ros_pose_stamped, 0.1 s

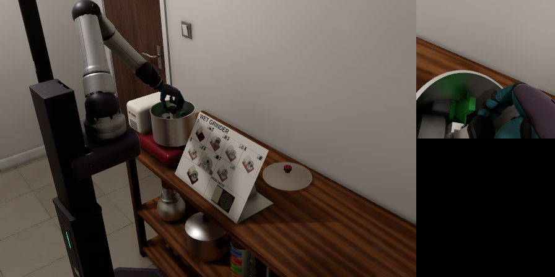R 479 209 235, 1 -1 -100, 92 -40 1, 35, tips 15 22 124, 24 73 126, 6 73 126, -10 43 56, -22 41 51. Base. Camera -463 -1246 1054, 54 68 -50, 78 -63 -3
pose: {position: {x: 0.4789, y: 0.2088, z: 0.2353}, orientation: {x: 0.837, y: 0.548, z: 0.001, w: 0.004}}
gripper: {position: 0.0354}
thumb: {thumb_x: 0.0153, thumb_y: 0.0224, thumb_z: 0.1239}
index: {index_x: 0.0242, index_y: 0.0725, index_z: 0.1258}
middle: {middle_x: 0.0059, middle_y: 0.0731, middle_z: 0.1255}
ring: {ring_x: -0.0099, ring_y: 0.0425, ring_z: 0.0558}
little: {little_x: -0.0217, little_y: 0.0414, little_z: 0.0508}
base: {forward: 0.0000, left: 0.0000, turn_left: 0.000}

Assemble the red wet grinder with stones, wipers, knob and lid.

pose: {position: {x: 0.4769, y: 0.2109, z: 0.2355}, orientation: {x: 0.963, y: 0.271, z: -0.005, w: 0.006}}
gripper: {position: 0.0204}
thumb: {thumb_x: 0.0166, thumb_y: 0.0351, thumb_z: 0.1210}
index: {index_x: 0.0228, index_y: 0.0639, index_z: 0.1242}
middle: {middle_x: 0.0058, middle_y: 0.0651, middle_z: 0.1233}
ring: {ring_x: -0.0102, ring_y: 0.0424, ring_z: 0.0558}
little: {little_x: -0.0209, little_y: 0.0406, little_z: 0.0515}
base: {forward: -0.0002, left: -0.0002, turn_left: 0.000}
